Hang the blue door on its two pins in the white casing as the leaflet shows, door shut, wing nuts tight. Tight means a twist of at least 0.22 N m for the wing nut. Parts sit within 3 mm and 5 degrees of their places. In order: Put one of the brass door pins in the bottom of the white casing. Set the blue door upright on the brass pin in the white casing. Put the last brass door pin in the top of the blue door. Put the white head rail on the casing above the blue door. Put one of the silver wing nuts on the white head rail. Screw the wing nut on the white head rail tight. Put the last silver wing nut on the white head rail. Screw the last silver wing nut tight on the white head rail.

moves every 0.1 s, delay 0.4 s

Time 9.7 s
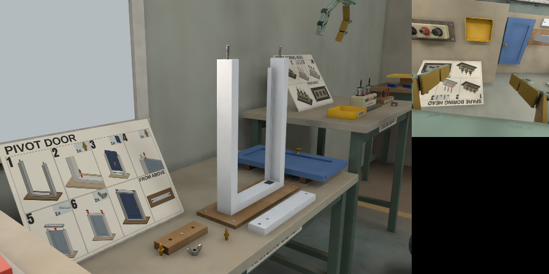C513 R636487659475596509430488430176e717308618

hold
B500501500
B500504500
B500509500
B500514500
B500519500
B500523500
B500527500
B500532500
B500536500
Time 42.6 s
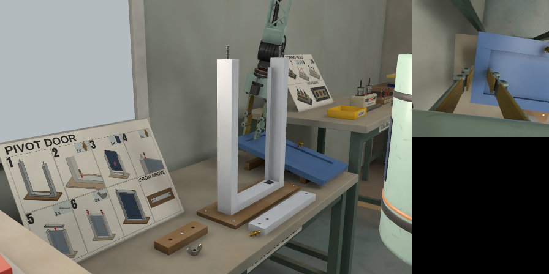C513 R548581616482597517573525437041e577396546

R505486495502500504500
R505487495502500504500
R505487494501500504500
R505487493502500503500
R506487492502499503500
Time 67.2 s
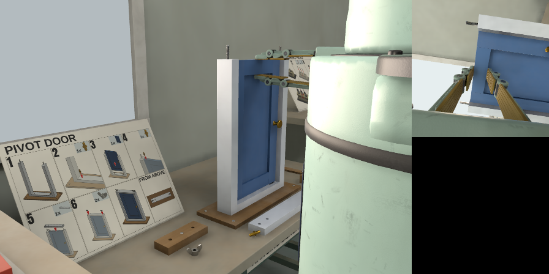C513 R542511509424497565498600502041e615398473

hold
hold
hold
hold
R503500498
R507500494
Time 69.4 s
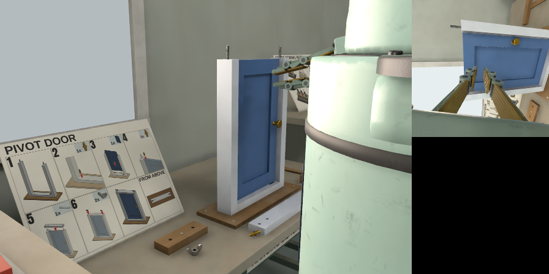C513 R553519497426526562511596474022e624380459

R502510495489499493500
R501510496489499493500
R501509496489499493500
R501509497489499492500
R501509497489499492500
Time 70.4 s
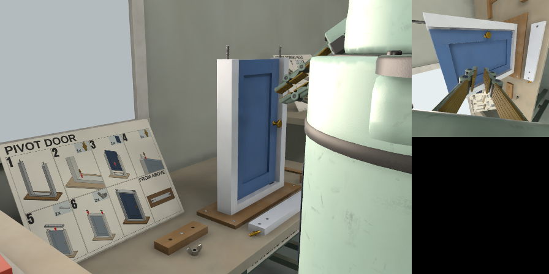C513 R555528492433559546529577444022e612361452

R499508498490500491500
R498508497490500491500
R498508497490500491500
R499508497491501491500
R498509495491501491500
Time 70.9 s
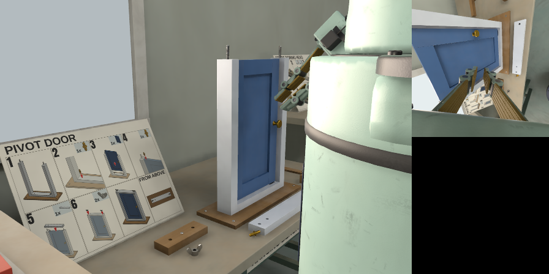C513 R555532491441573534537562431022e601354450

R498510494491501491500
R498510493491501490500
R498510491492502490500
R498511489492502490500
R498513488492502490500
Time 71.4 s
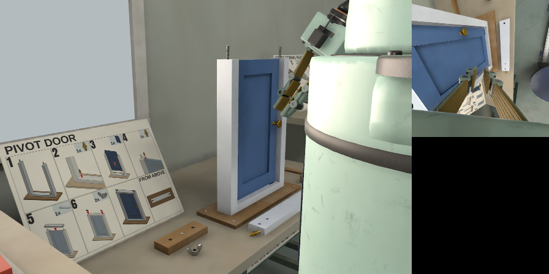C513 R554537489452585521544544422022e589349450

R498514487492502490500
R498516484492502490500
R498517481492503490500
R497519480492503490500
R498521478493503490500
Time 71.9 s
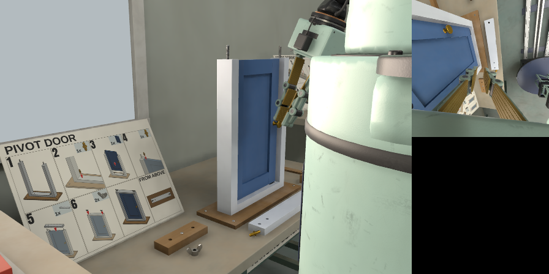C513 R553544483468595508547523415022e576348453

R498522476494502490500
R497524475494502490500
R496526475495503490500
R495528476495504491500
R495526477496504493500
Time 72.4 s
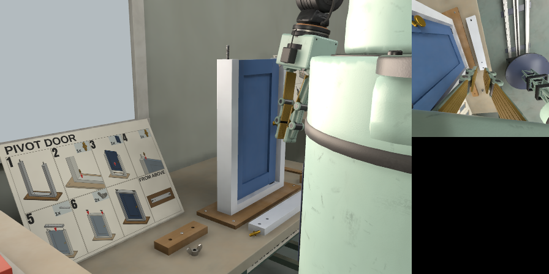C513 R552553473484599498544505411022e565353458

R495519485497502495500
R496512491
R498507495500500498500
R499507496500500498500
R497507496500500498500
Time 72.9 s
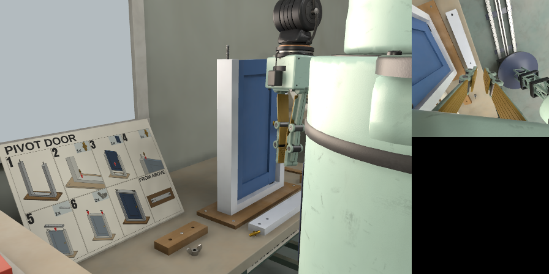C513 R550566463496600491539493408022e553363466

R497506496500501498500
R498506496500501498500
R499506496500500498500
R498506497501500498500
R494511496
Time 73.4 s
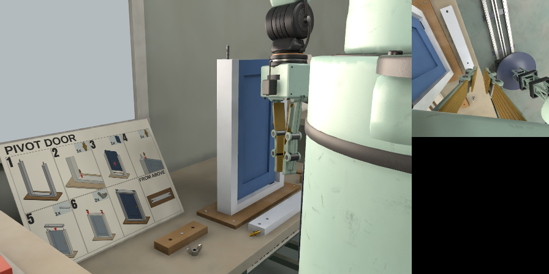C513 R549569461500600490539491408022e550366468

R488520494502502498500
R484527494503503498500
R479528495505504499500
R475530496505504501500
R469533498505504502500
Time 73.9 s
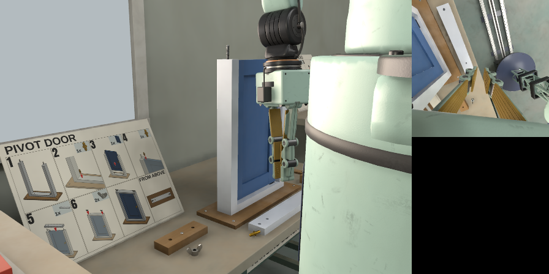C513 R547573459503599490537490408022e545370471

R471529498504504502500
R475522499504503503500
R477522499504503503500
R480523498503503504500
R486521498
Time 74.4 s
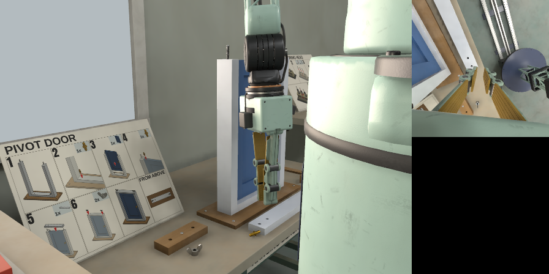C513 R535589457504600496531495405022e528387478

R494517500
R499511500
hold
hold
R500500500
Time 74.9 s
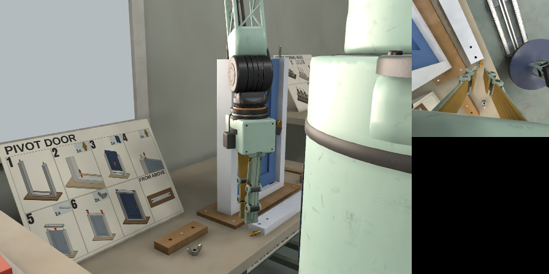C513 R526599457501600500528499404022e520398481

hold
R500503500500500500494
R500506500
R500510500
R500512500
R500513500
